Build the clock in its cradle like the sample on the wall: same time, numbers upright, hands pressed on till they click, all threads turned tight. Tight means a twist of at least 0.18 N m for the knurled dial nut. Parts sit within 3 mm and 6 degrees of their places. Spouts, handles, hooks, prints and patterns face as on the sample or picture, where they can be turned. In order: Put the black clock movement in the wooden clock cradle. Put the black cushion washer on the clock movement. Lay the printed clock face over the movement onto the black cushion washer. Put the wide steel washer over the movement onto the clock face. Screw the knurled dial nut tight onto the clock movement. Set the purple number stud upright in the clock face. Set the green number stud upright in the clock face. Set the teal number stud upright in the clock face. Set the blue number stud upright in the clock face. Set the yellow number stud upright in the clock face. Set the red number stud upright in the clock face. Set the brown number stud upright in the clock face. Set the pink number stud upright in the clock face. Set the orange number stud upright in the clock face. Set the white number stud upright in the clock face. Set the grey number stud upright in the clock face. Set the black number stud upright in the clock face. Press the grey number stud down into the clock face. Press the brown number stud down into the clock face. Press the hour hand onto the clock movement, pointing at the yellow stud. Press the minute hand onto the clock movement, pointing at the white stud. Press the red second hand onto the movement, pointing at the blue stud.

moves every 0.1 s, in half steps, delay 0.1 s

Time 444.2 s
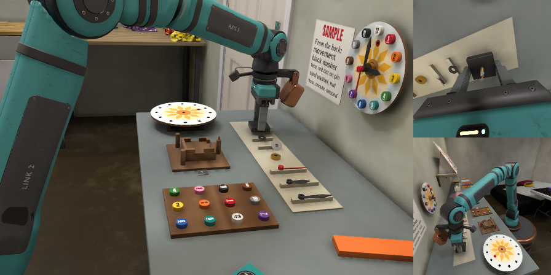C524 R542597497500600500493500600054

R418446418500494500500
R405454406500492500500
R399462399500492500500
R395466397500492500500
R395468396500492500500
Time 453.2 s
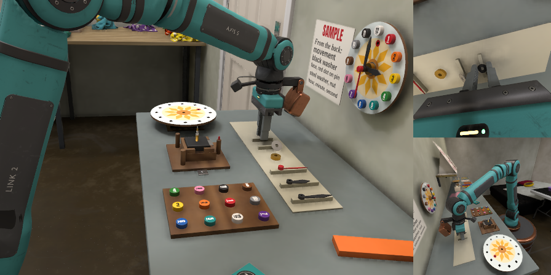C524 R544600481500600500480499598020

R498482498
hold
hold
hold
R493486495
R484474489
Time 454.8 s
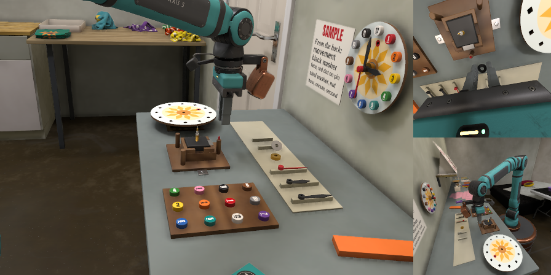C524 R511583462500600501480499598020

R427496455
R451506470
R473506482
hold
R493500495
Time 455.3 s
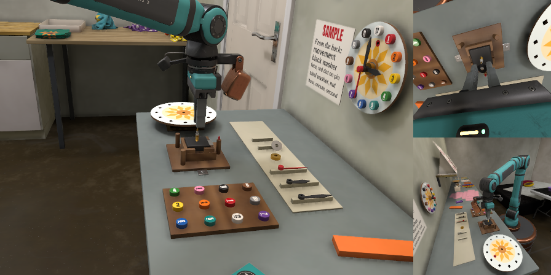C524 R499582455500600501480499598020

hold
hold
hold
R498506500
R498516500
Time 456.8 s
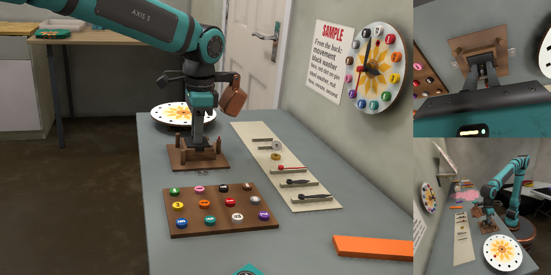C524 R498593454500600500480499598020

hold
hold
R500498498500500500508
hold
hold
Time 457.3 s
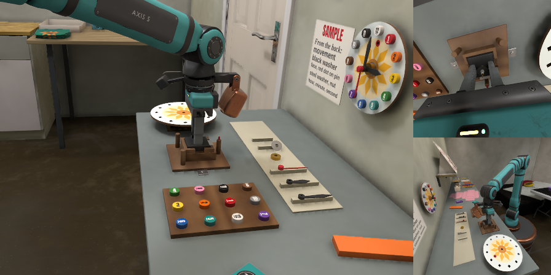C524 R499593454500600500480500598028

hold
hold
hold
hold
R498486500
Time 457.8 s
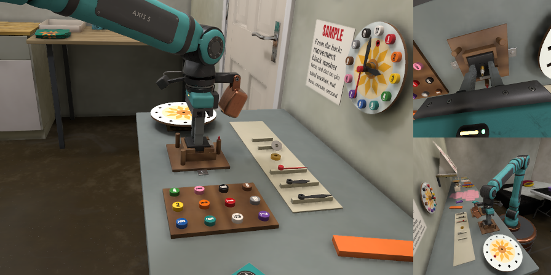C524 R499593454500600500480500598028

R498472500500500498500
R497454504507502493500
R495442507518504489500
R488444518536510483500
R482450531551514477500
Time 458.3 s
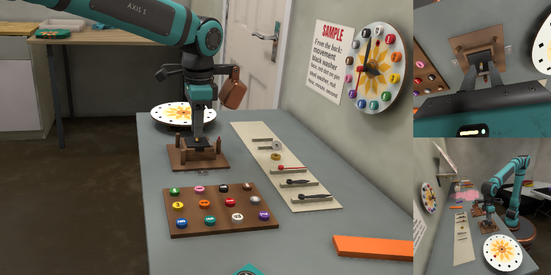C524 R498586456504600507482494598028

R472460544564520473500
R465468553571522474500
R459472558574524477500
R453476562577524480500
R450476565579526483500
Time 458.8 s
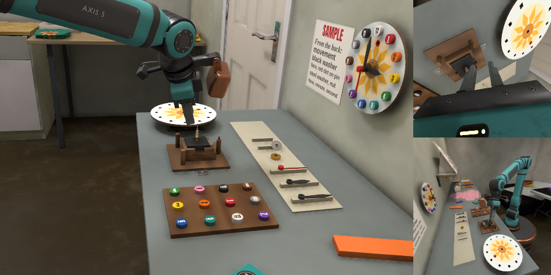C524 R492580465522586545491456589028

R449478565578528486500
R448480561576534487500
R445484562573536487500
R443486561571540490500
R439488563570540492500
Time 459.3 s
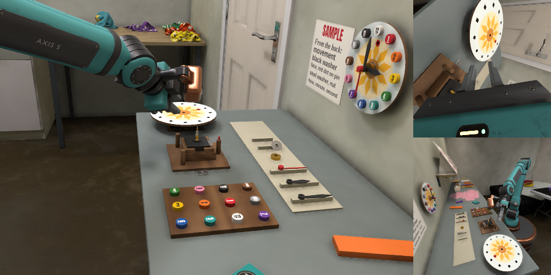C524 R483577478541555573500420560028

R434492566570540496500
R429494568570540497500
R426500566564544496500
R430506561558548494494
R435518556550554492500
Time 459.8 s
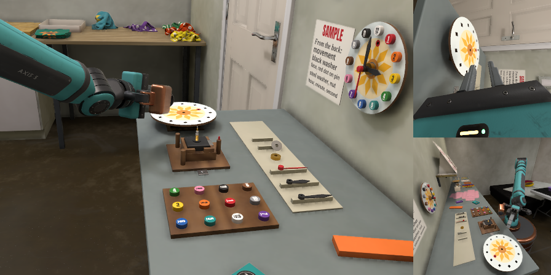C524 R471577490563521575509402520022

R438532552543560489500
R447546542530564484500
R457556530516566479500
R473568516502554482500
R487576507
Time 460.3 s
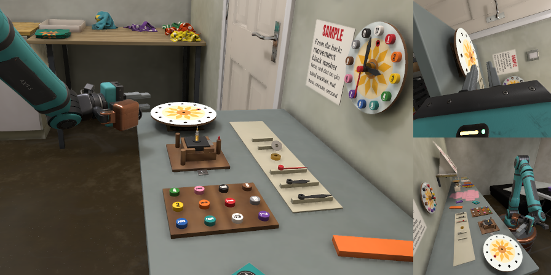C524 R462585498588502548503400499022

R497568503498518492500
R500554500
R502534500
hold
hold
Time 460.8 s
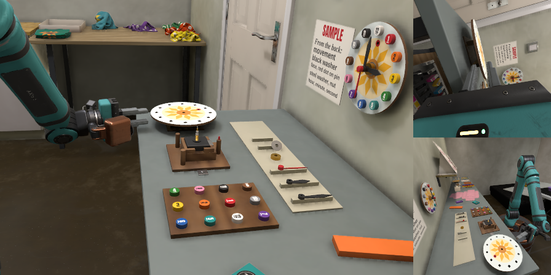C524 R462595498591500541500400500022

hold
hold
hold
R498498498
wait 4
R507498502
R516498505
R529498512
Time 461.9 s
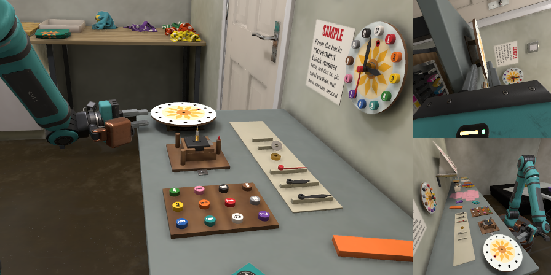C524 R463596498591500541500400500022

R537498515
R537498515
R531498512
hold
hold
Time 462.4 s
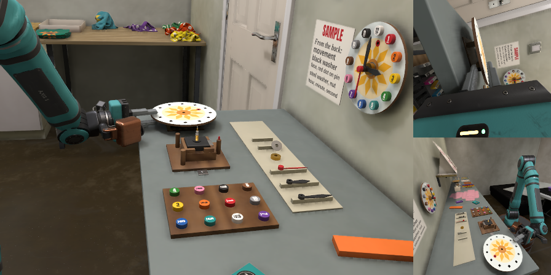C524 R469596501591500541500400500022

hold
R501496497500500500478
hold
hold
hold
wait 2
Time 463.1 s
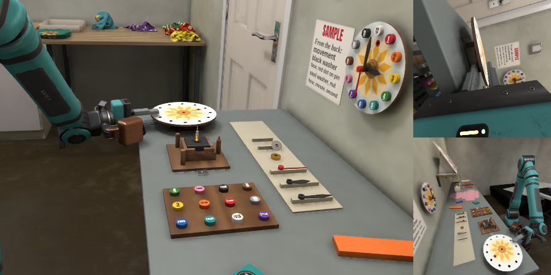C524 R469596501591500541500400500011

hold
hold
hold
R499498498
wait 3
R499486498
R498470496
R503440484500502500500
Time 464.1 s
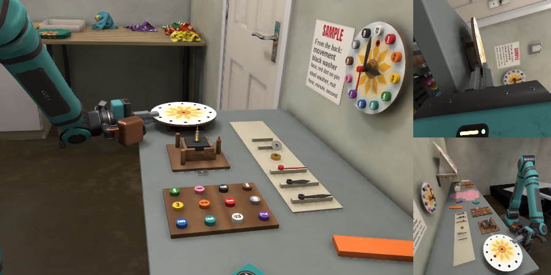C524 R469595502591500541500400500005

R506414465502508499500
R514406429501518499500
R519416393501530499500
R534440365501538498500
R530462345501544498500
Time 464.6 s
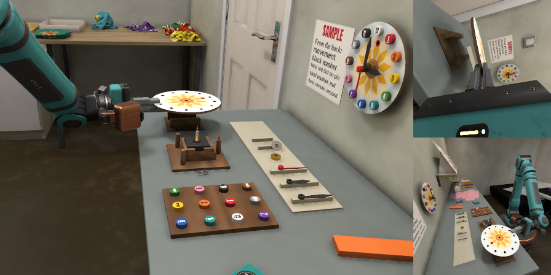C524 R472581489595500530500400500005

R538478340500544498500
R529490340500544500500
R526498354500540500500
R520506377500534500500
R515512413
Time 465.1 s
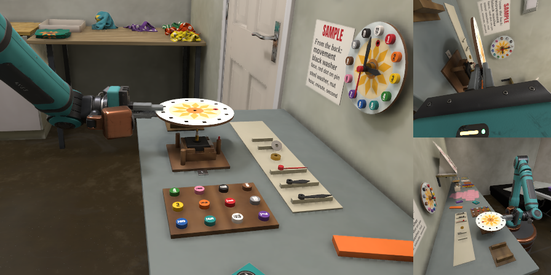C524 R478579461600501504501400500005

R508518446
hold
hold
R499502494
hold
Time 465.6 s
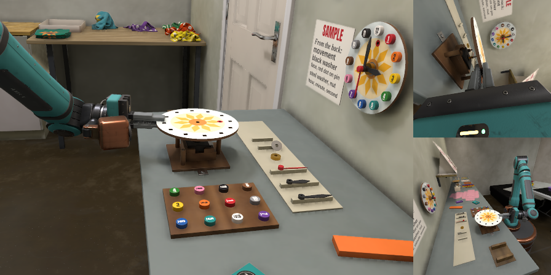C524 R479581455600501499501400500005

hold
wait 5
R498502500500502498500
R498508500
R496516499
R496522498
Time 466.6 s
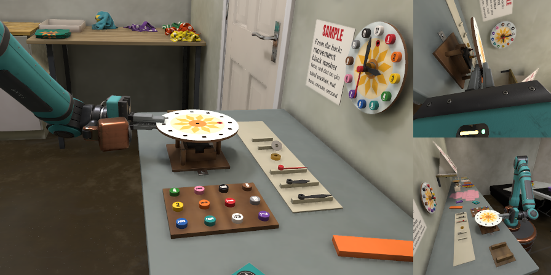C524 R479583455600500498501400500005

R498522498500500498500
R498520498
hold
hold
R499500499501500499500
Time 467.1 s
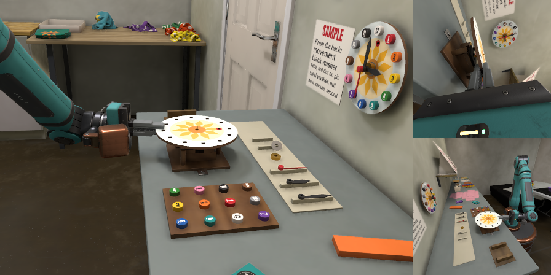C524 R478586455600500498500400500005

hold
hold
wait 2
R498502498
R498506498
R498510498
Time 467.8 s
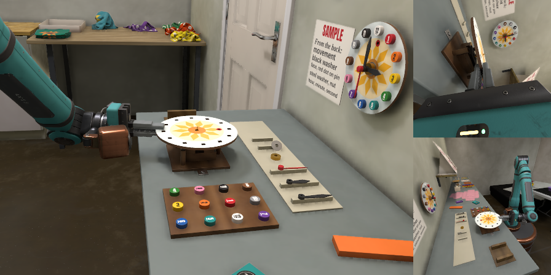C524 R478587455600500498500400500005

R500510498
R499512498
R499514497
R498496498500500502500
hold
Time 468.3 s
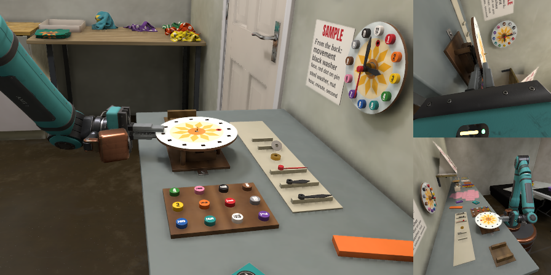C524 R478588455600497498497400500005

hold
hold
hold
hold
hold
R500498498
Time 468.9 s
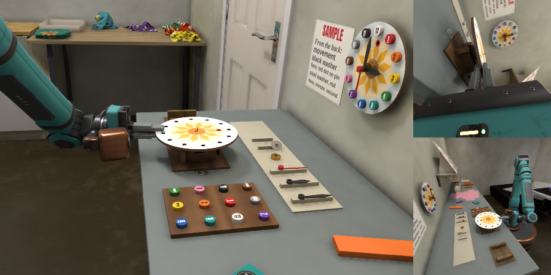C524 R478588455600499498499400500005

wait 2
R500500498
R498504498500500500500
R499508498
R498510500
R498510498
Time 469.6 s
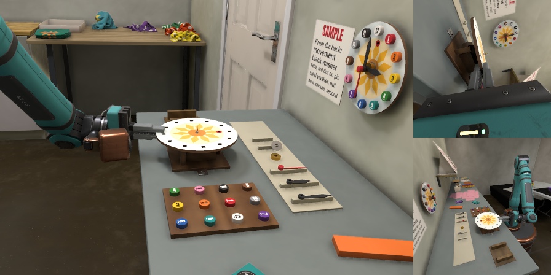C524 R478589455600500498500400500005

R498510498
R498510498
R498510498
R498510498
hold
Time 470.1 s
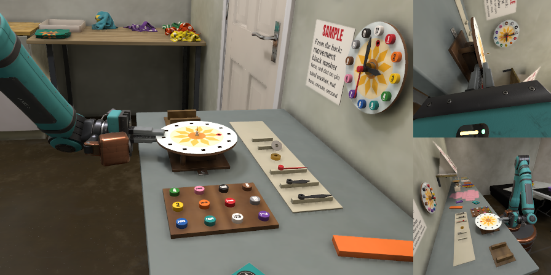C524 R479591455600498498498400500005

hold
hold
R496498498500500500512
hold
hold
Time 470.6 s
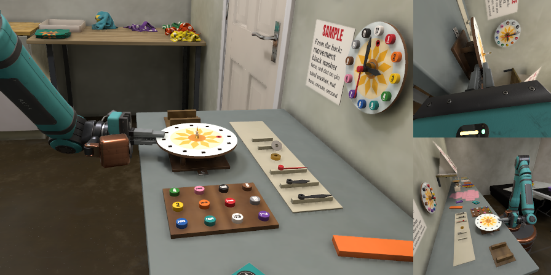C524 R478592455600499498499400500017

R500498498
R498498498
R487498498
R473496498
R457490499
R448478498502498501500
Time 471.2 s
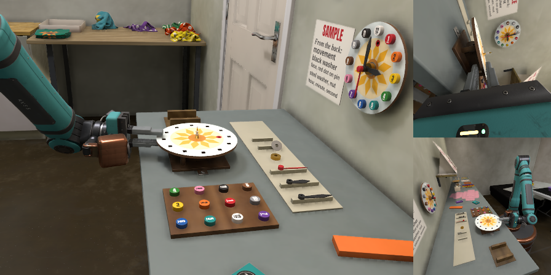C524 R476592455600499498499400500017

R459450501502492501500
R480424502502482504500
R515414507495468508500
R542420511482458513500
R568438513465452515500
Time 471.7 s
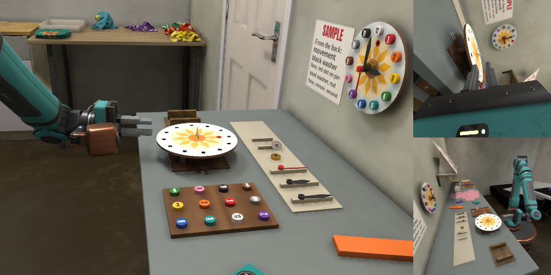C524 R472582456600502507502400500017

R584454516447452511500
R591468516437454508500
R595480515431456504500
R596488514431456499500
R594494514432454494506
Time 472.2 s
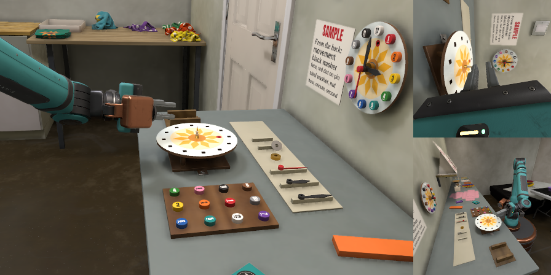C524 R488575459593516532505406535017

R593498512433454492500
R590502511432452491500
R590504510433452490500
R587508511433450489503
R586510510435448490500
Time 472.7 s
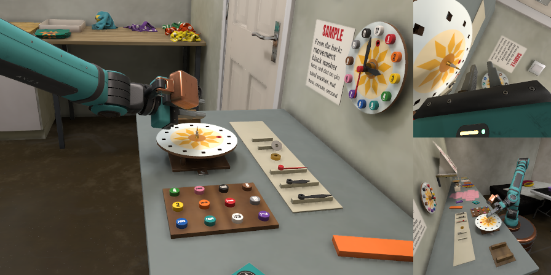C524 R505575462582530548485430569026

R584512509436446490500
R583512509440444490500
R581512507445442488504
R580514508448440488500
R578514507453438486500
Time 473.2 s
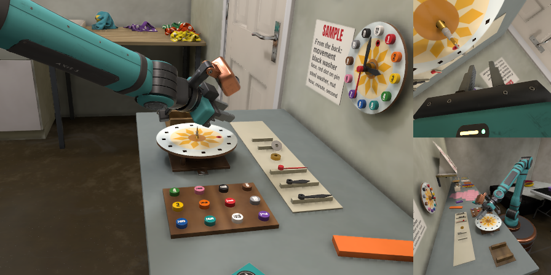C524 R521578464566546560454462580030

R575516509457434485500
R573516509461432486504
R572518509462428486500
R571520506465428487500
R569522505467426488500
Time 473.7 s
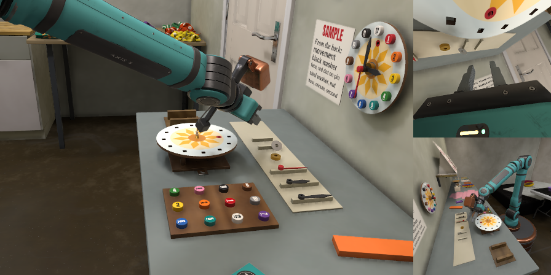C524 R535581466543560568421488560034

R566524504470426489500
R564528503474424490500
R560532502479422492504
R554538503484422495500
R545542500487424499500
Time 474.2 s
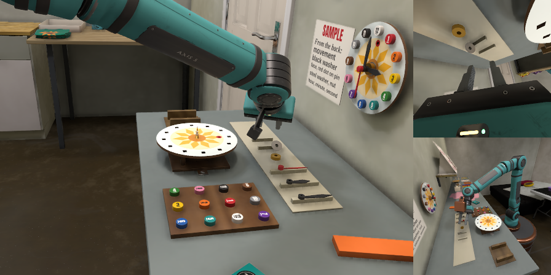C524 R547586467513570570401502517038

R530548500490438501500
R518550498492452504500
R508546499
R502538498497484504500
R500524498
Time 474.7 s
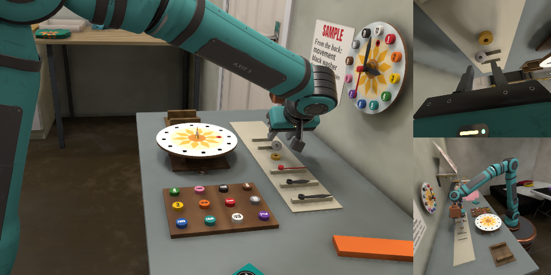C524 R552596467489574566402501482038

hold
hold
R498500500
hold
hold
hold
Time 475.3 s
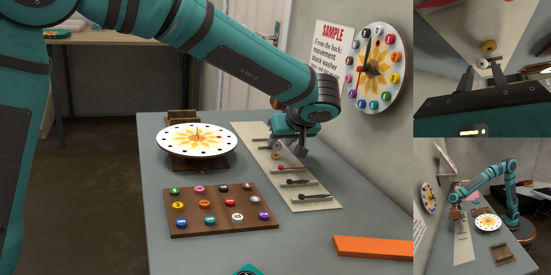C524 R552598467487574565402500480038

hold
R498498500
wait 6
R500498502
R499500506
R498502508
R496502509
R496504509
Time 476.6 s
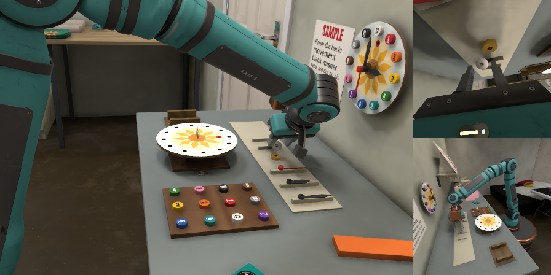C524 R552599468487575565402500480038

R496506511
R496508509
R496508509
hold
R497502504
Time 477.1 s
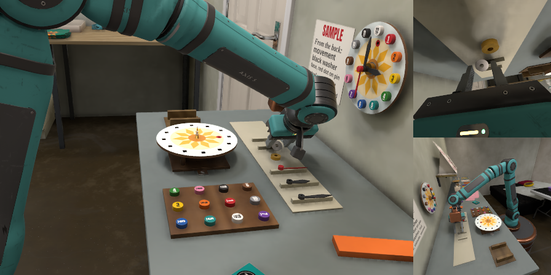C524 R552600470487575565402500480038

R498496500
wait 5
R498498500500500500486
hold
hold
hold
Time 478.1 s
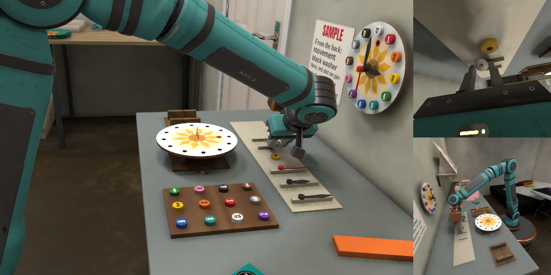C524 R552600470487575565402500480029

hold
R500500500500500500495
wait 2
R500488500
R494474499
R473456492490492498500
R444442484481484494500
R411440475470472489500
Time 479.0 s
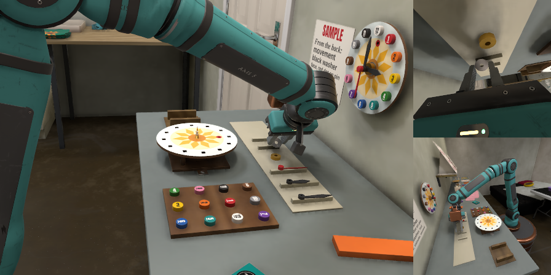C524 R549596470485577563403500477029

R384442469460464487500
R369446463455458482500
R362452460452456478500
R360454457452454475500
R359458457451454472500
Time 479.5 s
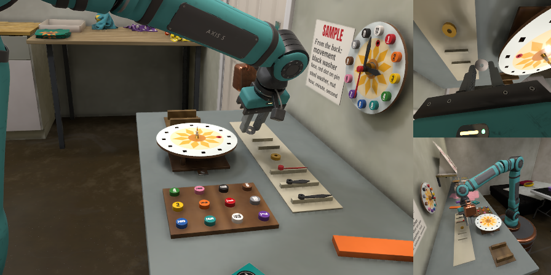C524 R527586464483592536411502454029

R364460458454454471500
R369464461458456470500
R386476465464460471500
R404486471470466474500
R431498479479474482500
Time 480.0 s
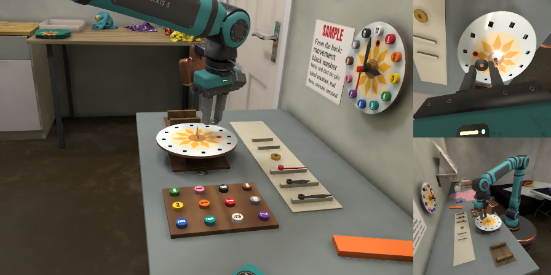C524 R503581457496600507428502431029

R454506487487484488500
R475508491
R487506495497496497500
hold
hold
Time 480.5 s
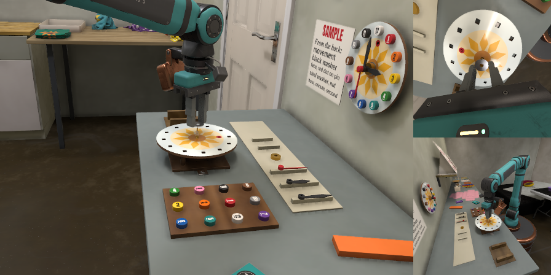C524 R498582455501600501433501426029

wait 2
R499502499
R499510499
R499518499
R499524499
R499524499
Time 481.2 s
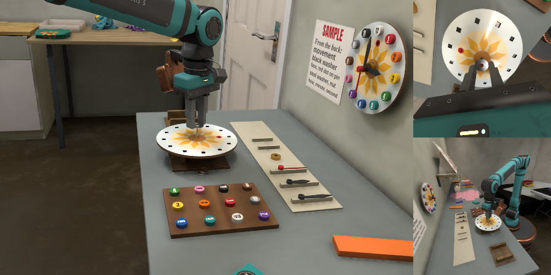C524 R498584456501600501433501426029

R497520497
hold
hold
hold
hold
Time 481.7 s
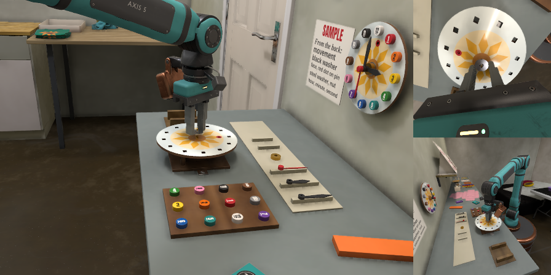C524 R498587455501600501433501426029

hold
R500502497
R501508499
R501512499
R500514497
R499514499
